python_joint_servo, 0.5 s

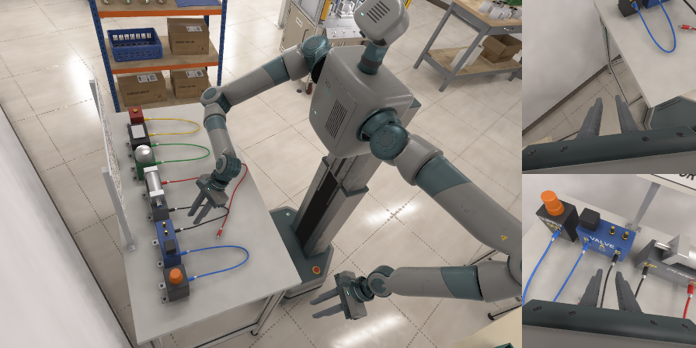R joints 57 15 -85 102 -151 83 71, 612 51 108, 49 13 -86, 26 -97 0, 30. L joints 35 103 -91 131 -165 21 64, 333 504 130, 47 -13 -87, -25 -97 0, 30. Torso joints 899. Base. Camera 771 657 1153, -35 -54 -76, -91 37 16
right.servo_j([0.987, 0.257, -1.476, 1.777, -2.639, 1.441, 1.238])
right.gripper.move(0.030)
left.servo_j([0.605, 1.796, -1.582, 2.286, -2.880, 0.374, 1.112])
left.gripper.move(0.030)
torso.move(0.899)
base.move(0.000, 0.000, 0.000)

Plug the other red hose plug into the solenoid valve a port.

right.servo_j([0.997, 0.383, -1.572, 1.989, -2.588, 1.288, 1.009])
left.servo_j([0.603, 1.798, -1.579, 2.286, -2.876, 0.374, 1.109])
